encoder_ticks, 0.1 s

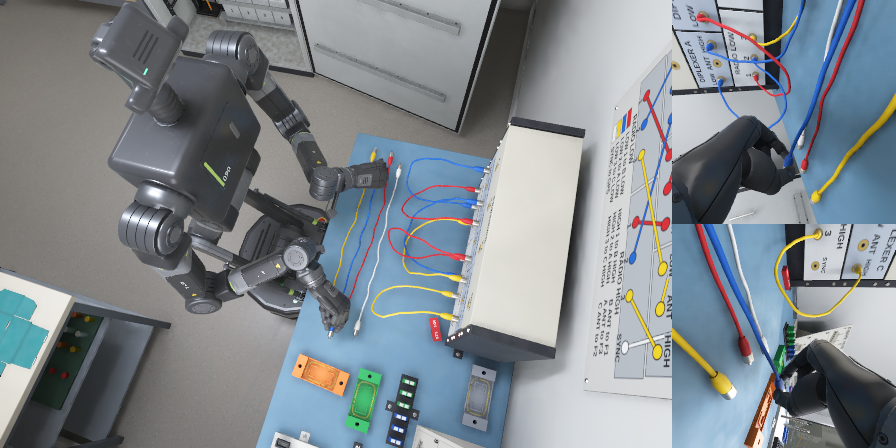R joints -3 15 -27 121 -46 -90 6, 365 -285 57, 3 -77 -64, 100 -1 5, 2, tips 14 35 124, 16 59 125, 6 45 63, -10 43 56, -22 42 51. L joints 7 10 -45 114 -51 -103 12, 365 190 57, 4 77 -64, -100 0 -5, 2, tips 14 -34 124, 16 -58 125, 7 -45 63, -10 -43 56, -22 -42 51. Torso joints 387. Base. Camera 529 -346 1150, -21 29 -93, 95 29 -12
2012,2221,1738,3425,1522,1026,2111,2,14,35,124,16,59,125,6,45,63,-10,43,56,-22,42,51,2126,2167,1534,3346,1471,876,2188,2,14,-34,124,16,-58,125,7,-45,63,-10,-43,56,-22,-42,51,387,0,0,2048

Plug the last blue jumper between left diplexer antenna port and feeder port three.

2051,2209,1746,3449,1536,989,2056,0,15,42,122,16,52,123,6,44,64,-11,43,57,-21,41,52,2160,2152,1546,3369,1477,847,2135,0,15,-40,122,17,-52,123,7,-45,64,-10,-43,57,-21,-41,52,387,0,0,2048
